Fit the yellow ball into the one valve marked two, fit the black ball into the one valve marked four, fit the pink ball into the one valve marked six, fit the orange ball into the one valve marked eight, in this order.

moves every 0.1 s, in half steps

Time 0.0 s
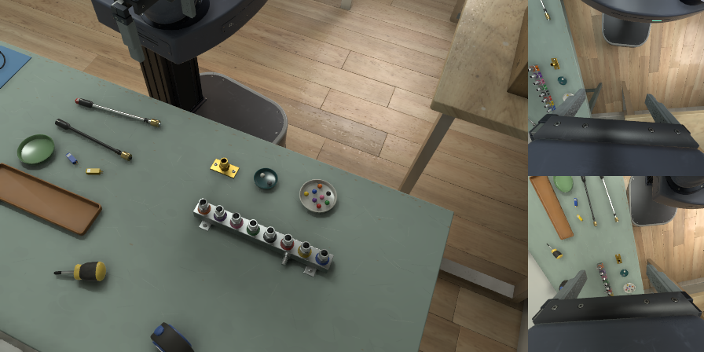C559 R463622388500600500557500582110e420552453 L523622443500600500556500583110e516554520

R498498502500500500460 L498498502
R512510498499498496460
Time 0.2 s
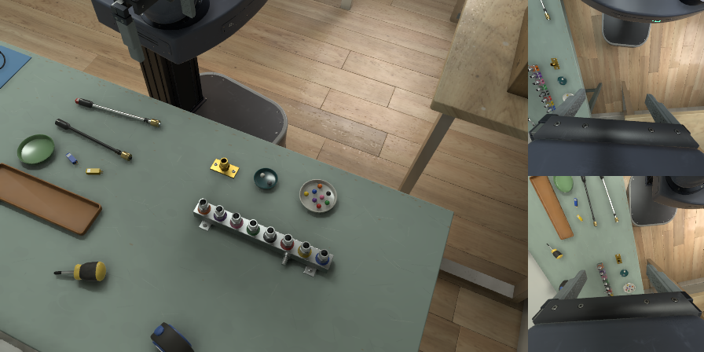C559 R463622388500600500557500582110e420552453 L523622443500600500556500583110e516554520

R531528490497494493460
R551548480496490489460
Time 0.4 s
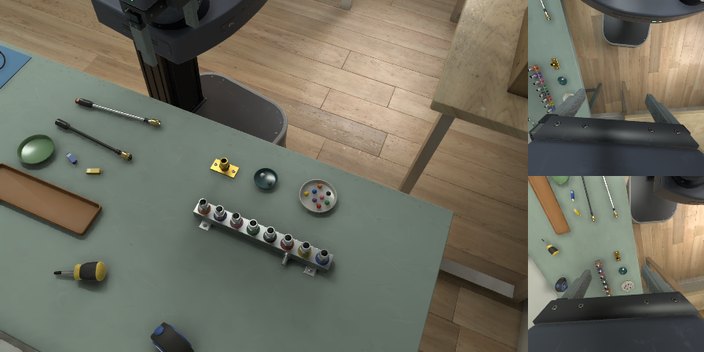C559 R467626386504600499554499584084e421552451 L523622443500600500556500583110e516554520

R566560473493488485460
R574568471493486483460
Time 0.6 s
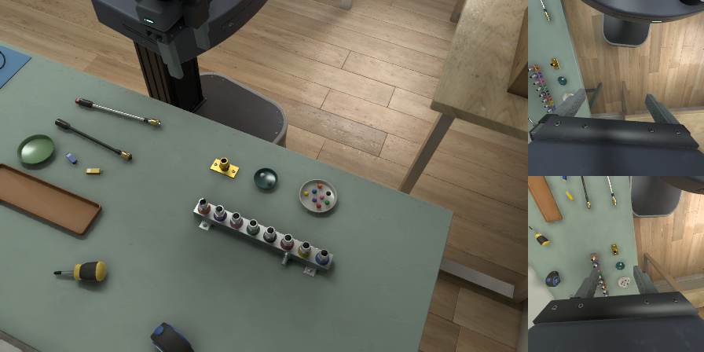C559 R474633383509600497550498586056e422553445 L523622442500600500556500583110e516554520

R576570471493486483460 L501500504
R575570469493486483464
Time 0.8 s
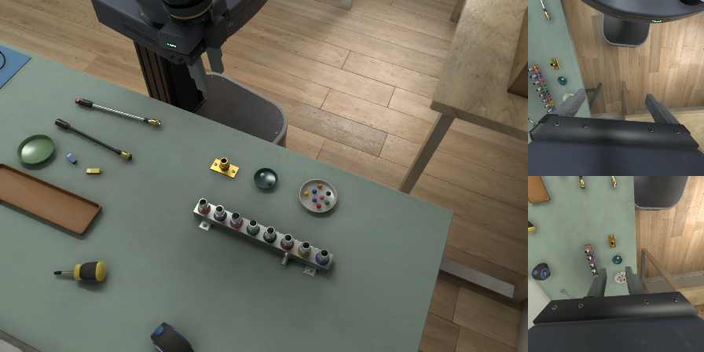C559 R482641379515599496546497589027e424554439 L523622443500600500556500583110e516554520

R577570469492486481500
R575568469492486481500
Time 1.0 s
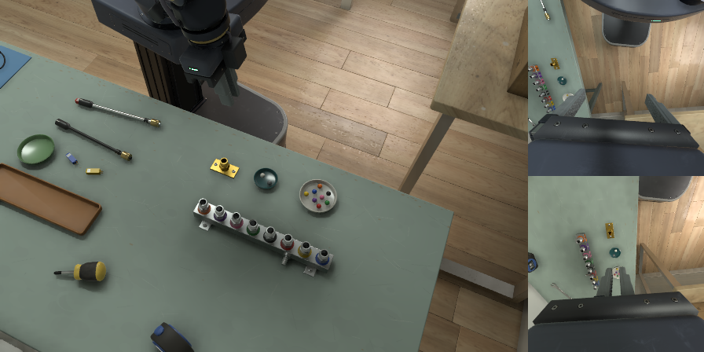C559 R490648376521598494541496591012e427556431 L523622443500600500556500583110e516554520

R575570469492486481500
R575570469492486481500
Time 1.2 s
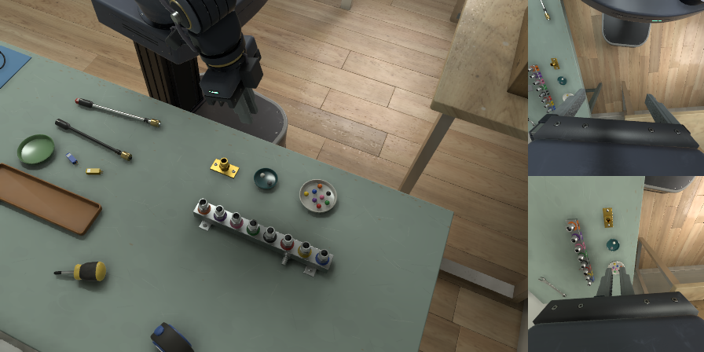C559 R498656373527596493536496593012e431558424 L523622443500600500556500583110e516554520

R574568469490486482500
R574568469490486482500
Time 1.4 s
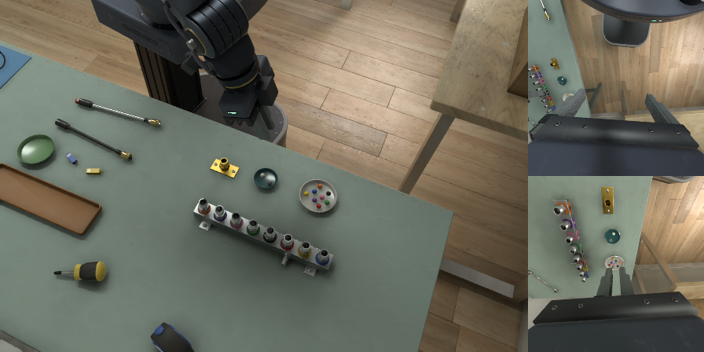C559 R505663369534594492531497595012e435562416 L523622443500600500556500583110e516554520

R574570469492486481500
R571572468492488481500
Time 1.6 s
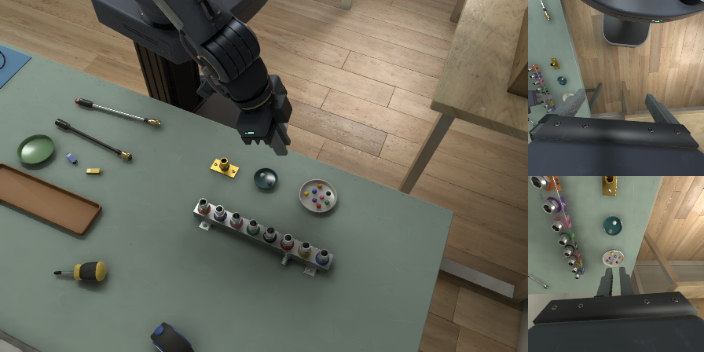C559 R513670366540591492526497596012e438567408 L523622443500600500556500583110e516554520

R568576471493488483500
R561580476493486483500
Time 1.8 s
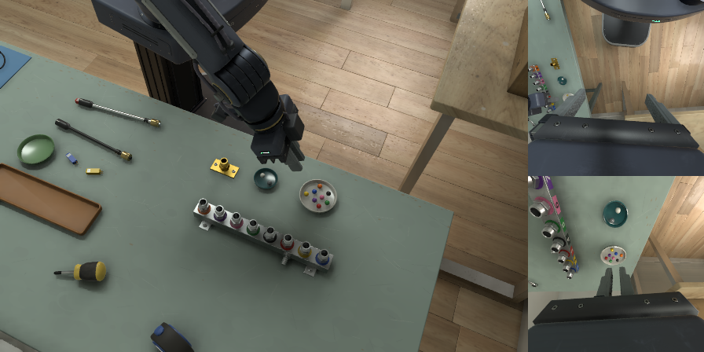C559 R520679363545589492522498598012e442574401 L523622443500600500556500583110e516554520

R547582481493486483500
R530574486493490485500
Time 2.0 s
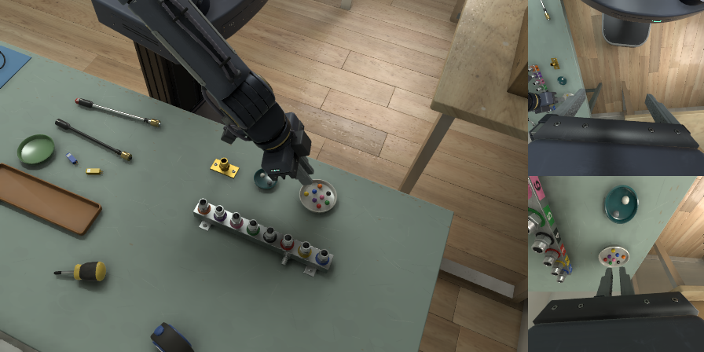C559 R525687361551586493517499599012e444581394 L523622443500600500556500583110e516554520

R515558493494494489500
R506534497 L499498504
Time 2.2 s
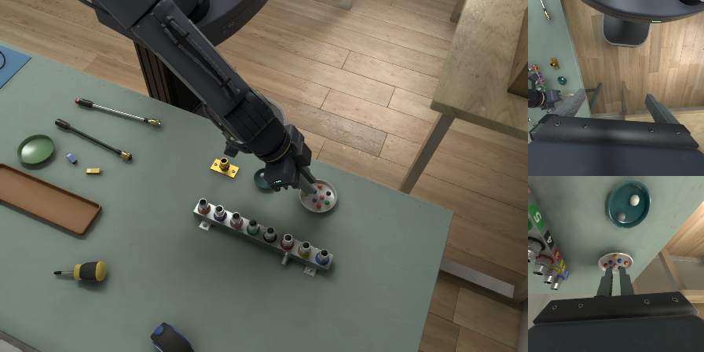C559 R526693360553584492515500599012e444588390 L523622443500600500556500583110e516554520

hold
hold
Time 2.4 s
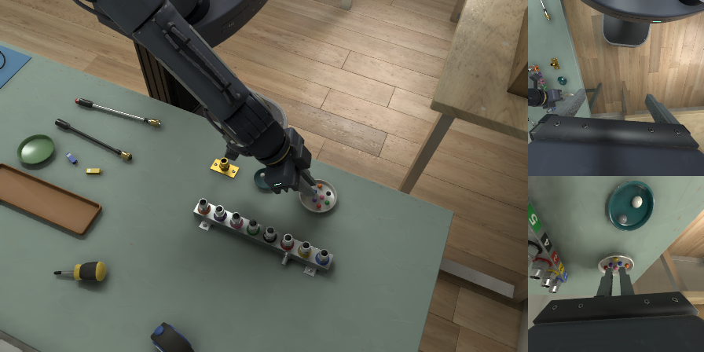C559 R526694360554584492515500599012e444589388 L523622443500600500556500583110e516554521

R498498502
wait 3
R499496504
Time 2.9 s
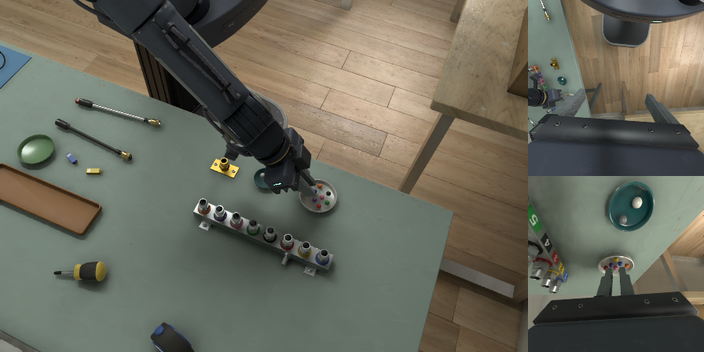C559 R526694360554584492515500599012e444589388 L523622443500600500556500583110e516554520

hold
R499496504
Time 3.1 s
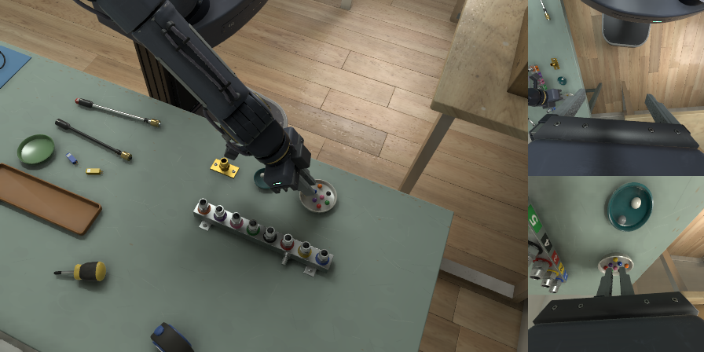C559 R526694360554584492515500599012e444589389 L523622443500600500556500583110e516554520

hold
hold
R500508502
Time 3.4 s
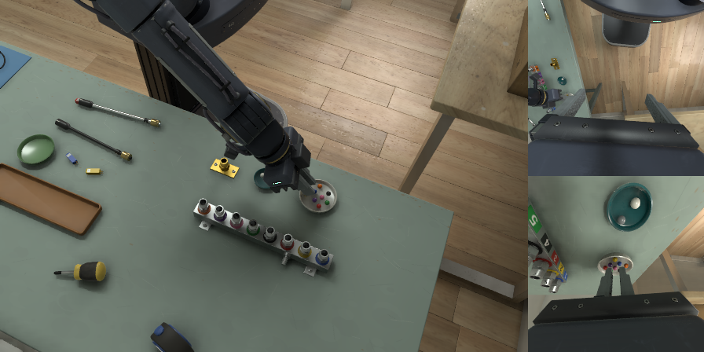C559 R526694361554584492515500599012e444589389 L523622443500600500556500583110e516554520

R498520502
R498524502
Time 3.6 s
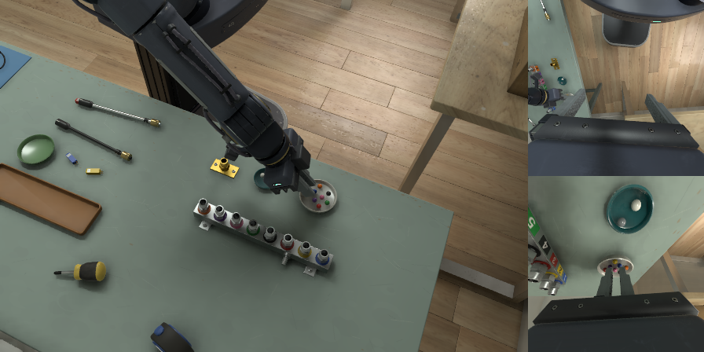C559 R526696361554584492515500599012e444590388 L523622443500600500556500583110e516554520

R498518500
R500510502
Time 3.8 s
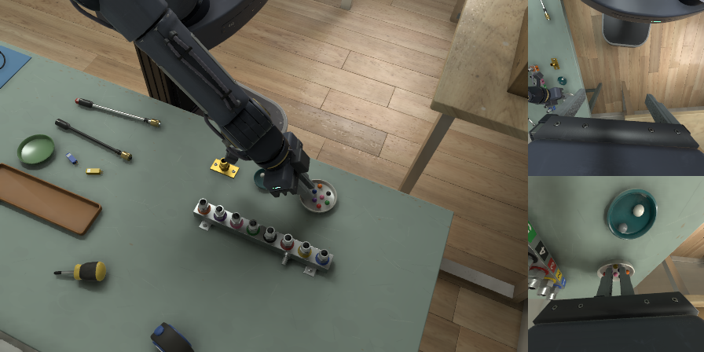C559 R526698360554584492515500599012e445592387 L523622443500600500556500583110e516554520

R500506502
hold
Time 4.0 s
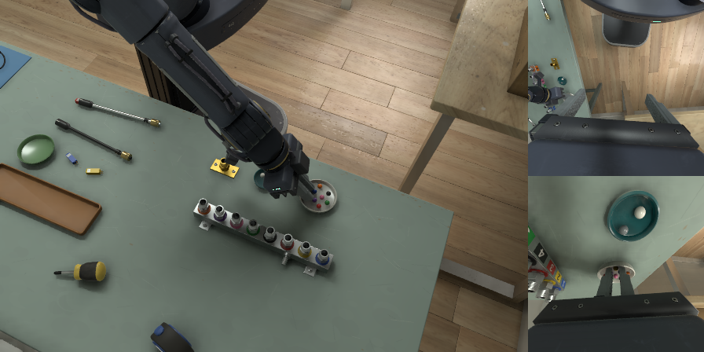C559 R526699360554584492515500599012e445592387 L523622443500600500556500583110e516554520

hold
R498498502500498500496
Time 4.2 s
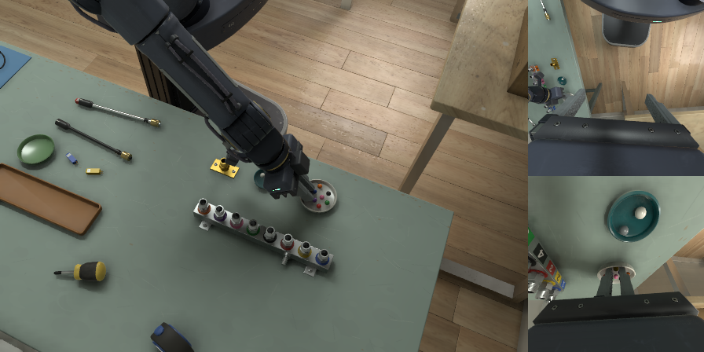C559 R526699360554584492515500599012e445593387 L523622443500600500556500583110e516554520

hold
hold
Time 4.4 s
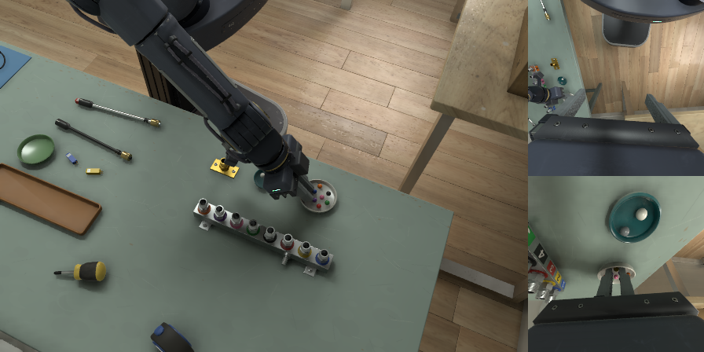C559 R526699360554584492514500599012e445593386 L523622443500600500556500583110e516554520

hold
hold
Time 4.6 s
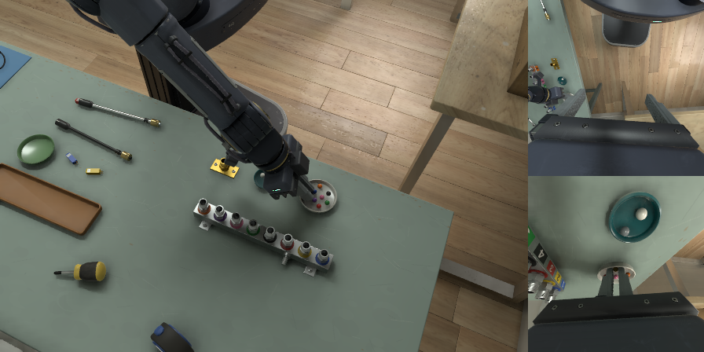C559 R526699360554584492514500599009e445593386 L523622443500600500556500583110e516554520

hold
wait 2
R500476502499498504500
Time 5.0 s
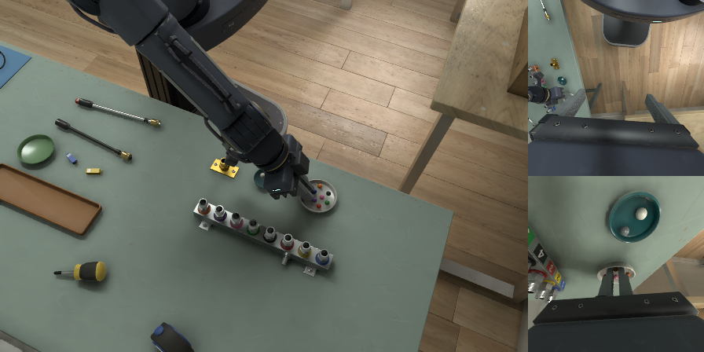C559 R526699360553584493514500599009e445593386 L523622443500600500556500583110e516554520

R500454498500492508500
R499436484499486515500
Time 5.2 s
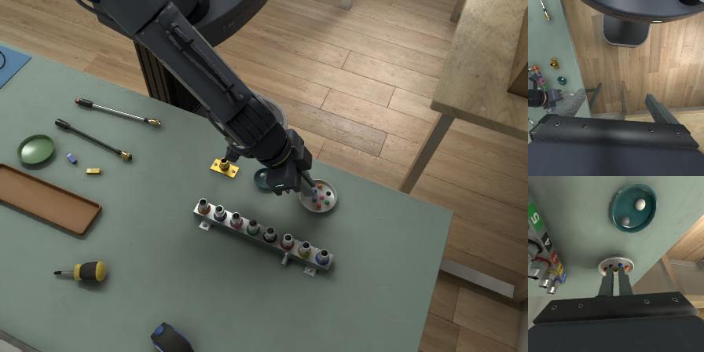C559 R526693360551586494510501599009e445589388 L523622443500600500556500583110e516554520

R496438468498480523500e511480512
R494448448499478527500e520500500
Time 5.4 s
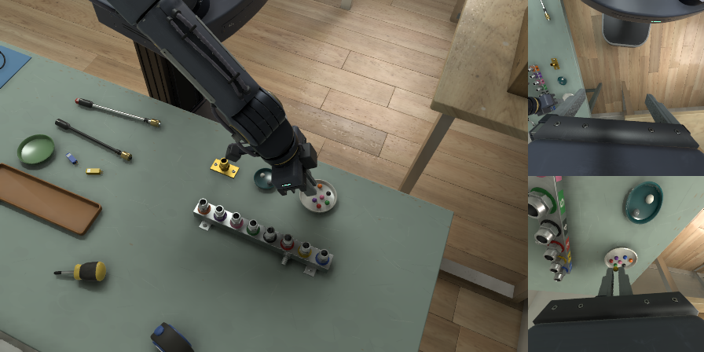C559 R525687356543590497503502600009e446587390 L523622443500600500556500583110e516554520

R493464432499476527500e531522490
R491484424499476525500
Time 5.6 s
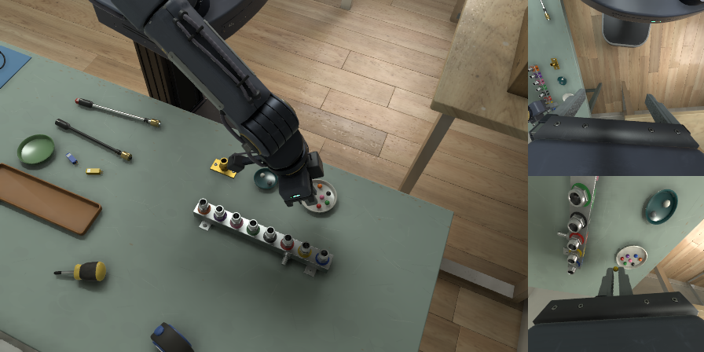C559 R525684348535594500494502600009e449589389 L523622443500600500556500583110e516554520

R493494422499476525500
R492502426499478525500
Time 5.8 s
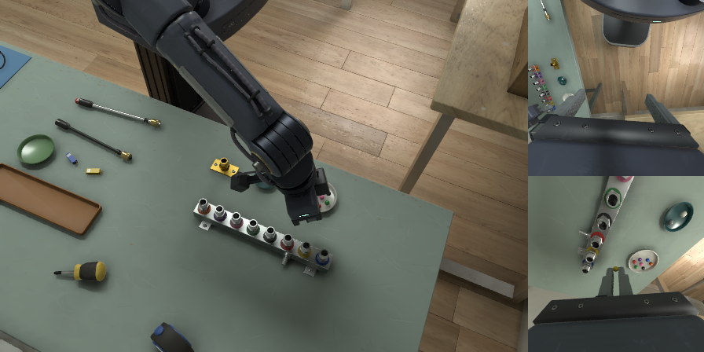C559 R524684340526596503485501599009e453594387 L523622443500600500556500583110e516554520

R493504430499480525500
R492508447498484519500
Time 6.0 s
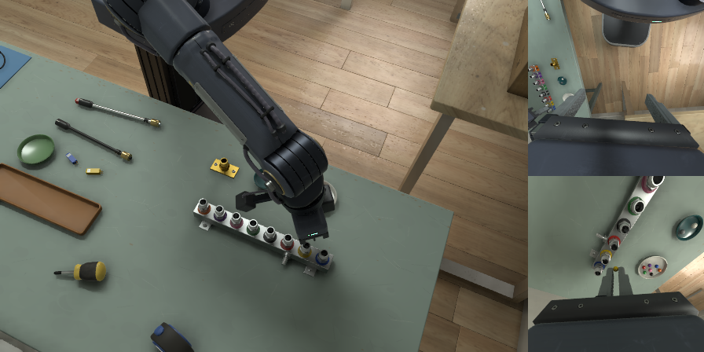C559 R523685333518598504478500598009e460601385 L523622443500600500556500583110e516554521

R493508465496488513500
R497504484497494507500
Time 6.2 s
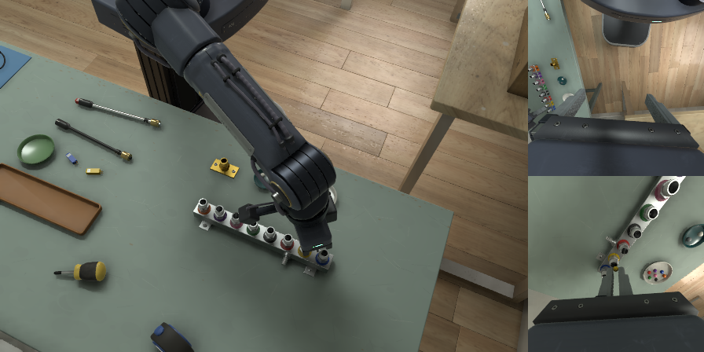C559 R523686329514599504475500597009e464605384 L523622443500600500556500583110e516554521

R499500496
hold
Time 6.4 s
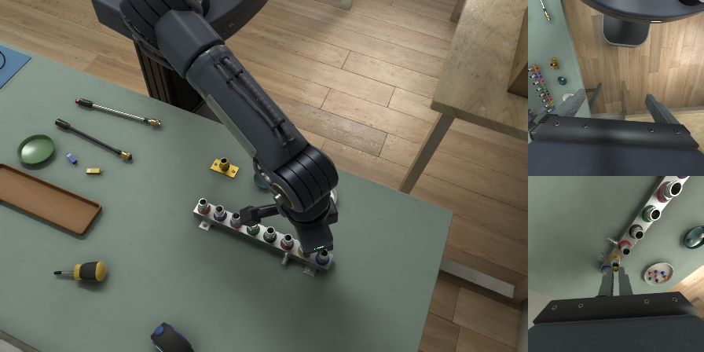C559 R523686329514599504474500597009e465606384 L523622443500600500556500583110e516554521

hold
R500506502
R502512502
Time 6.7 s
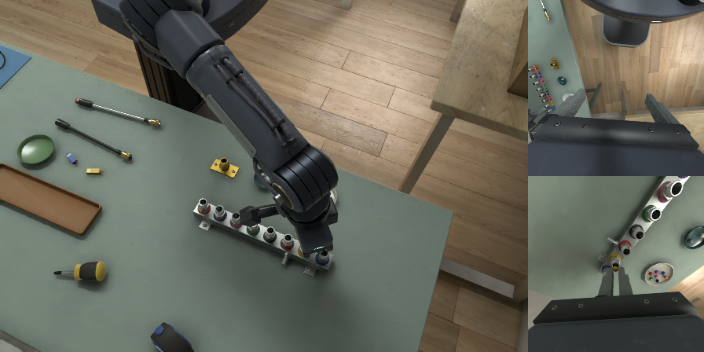C559 R523687329514599504475500597009e465607384 L523622443500600500556500583110e516554521

R500512502
R500508502500500500503
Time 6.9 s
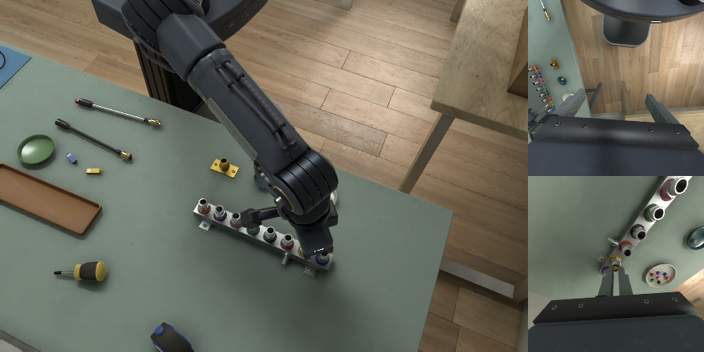C559 R523688329514599503475500597009e465608383 L523622443500600500556500583110e516554521

hold
hold
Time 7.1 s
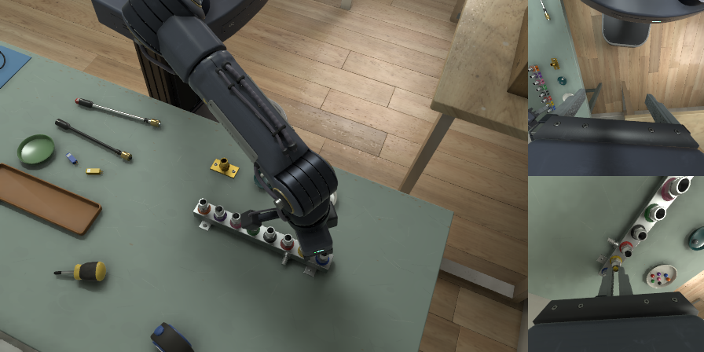C559 R523689329514599504475500597011e465608383 L523622443500600500556500583110e516554521

hold
hold
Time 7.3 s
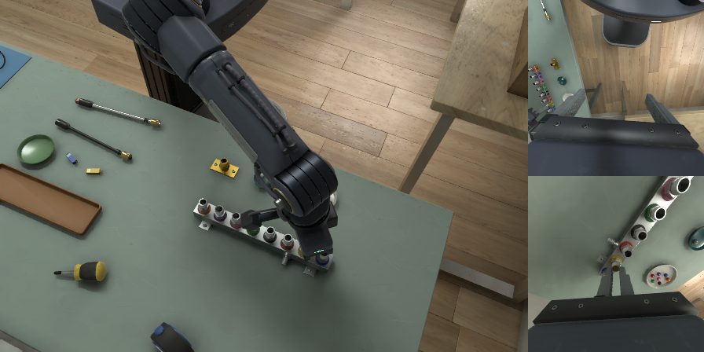C559 R523689329514599504475500597012e465608383 L523622443500600500556500583110e516554521

hold
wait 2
R499496504
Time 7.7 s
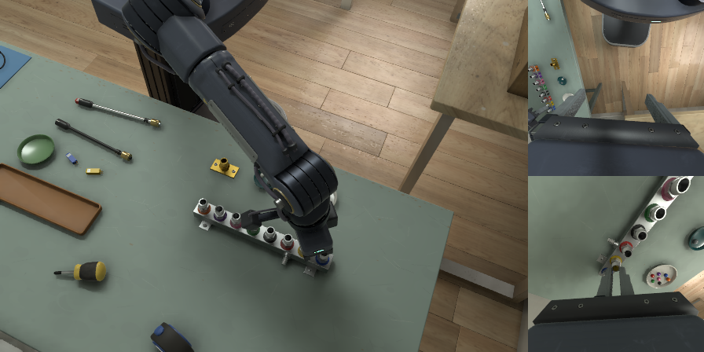C559 R523689329514599504475500597012e465608383 L523622443500600500556500583110e516554521

hold
hold
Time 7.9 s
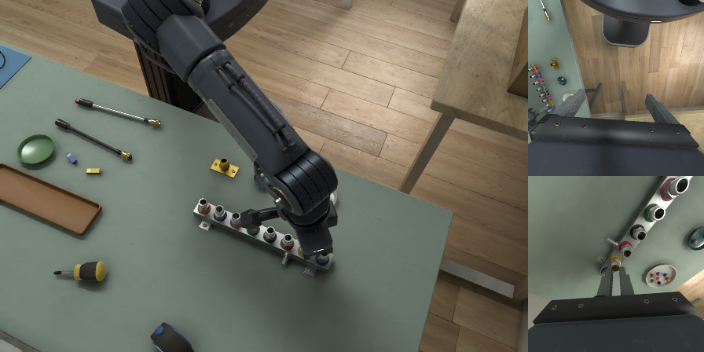C559 R523689329514599504475500597012e465608383 L523622443500600500556500583110e516554521

hold
R503488514497498507500
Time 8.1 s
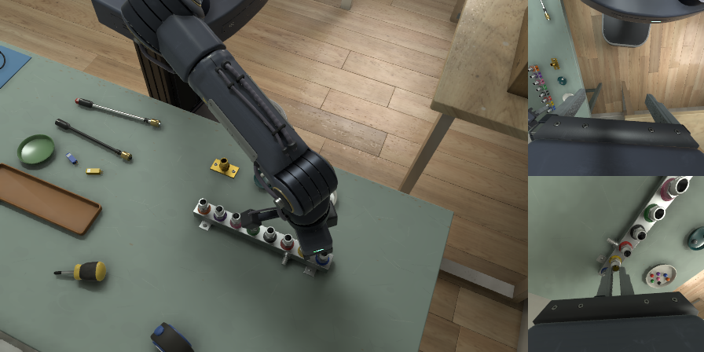C559 R523689329513599504475500597012e465608383 L523622443500600500556500583110e516554521

R507478527492496514500
R515478544490494522500
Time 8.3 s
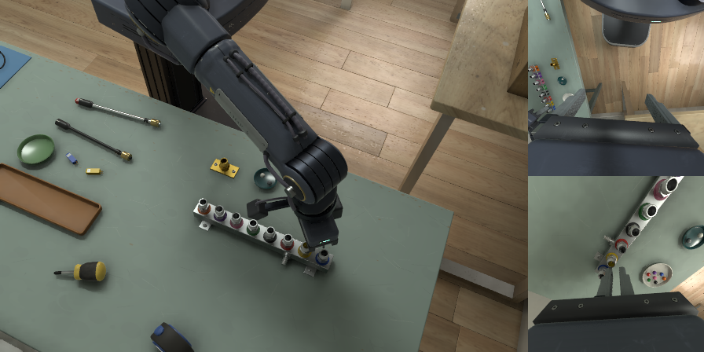C559 R524686332507600501473501596012e467605385 L523622443500600500556500583110e516554521

R517484556487492527500
R520492561486490531500
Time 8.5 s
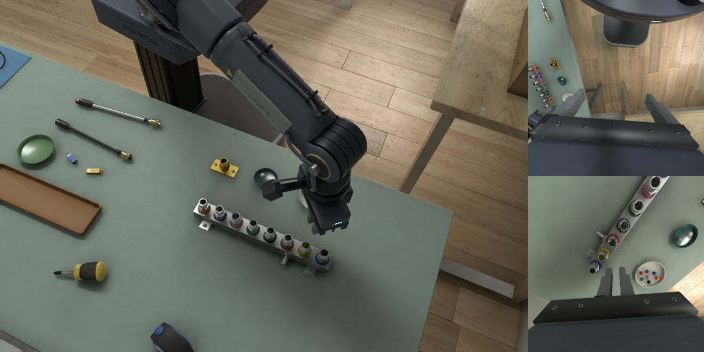C559 R526685338498600496470503595012e471601388 L523622443500600500556500583110e516554521

R520492561484490532500
R518496562486490531500
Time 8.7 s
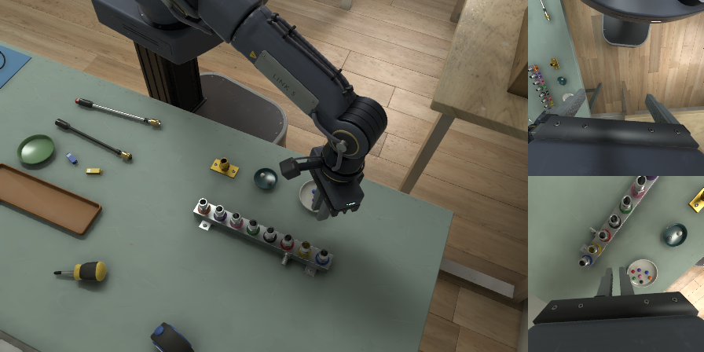C559 R528685344487599490466505594012e476598392 L523622443500600500556500583110e516554521

R518498562486490531500
R518506564486490533500
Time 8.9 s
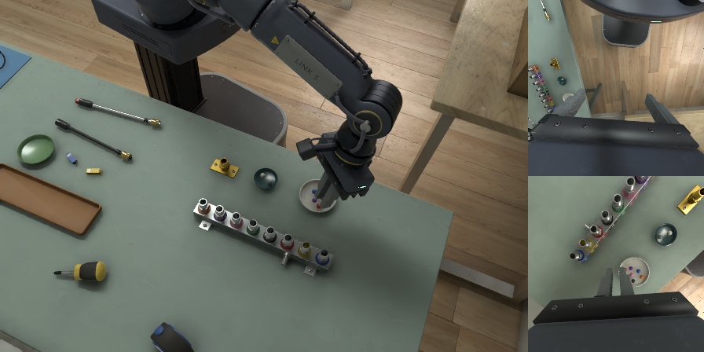C559 R530685351476596485462505592012e482596396 L523622443500600500556500583110e516554520

R520512559486492531500
R516522552485492529500
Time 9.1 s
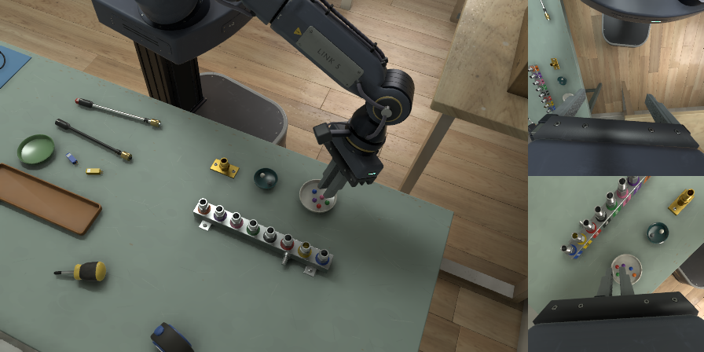C559 R532687356466592479459506591012e488597400 L523622443500600500556500583110e516554520

R514530542487492529500
R507532527488492525500
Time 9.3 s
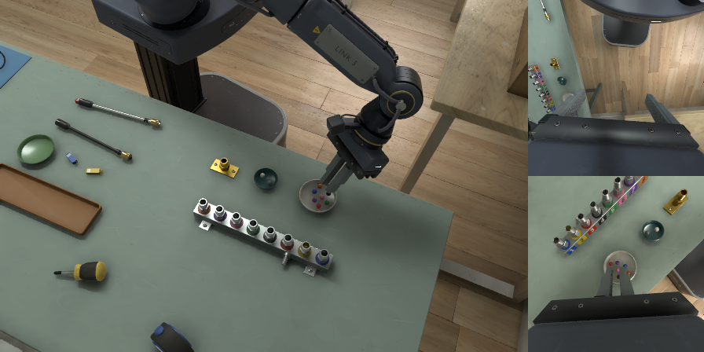C559 R534691360458587474455505589012e495600404 L523622443500600500556500583110e516554520

R502526512493494516500
R501514504495498507500
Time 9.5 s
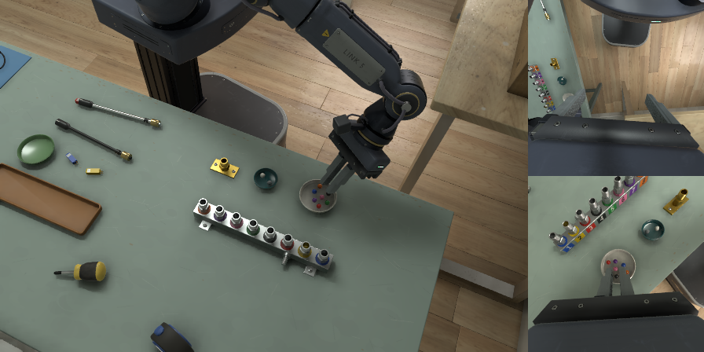C559 R534693361454584471454505588012e498603405 L523622443500600500556500583110e516554520

hold
R498498502
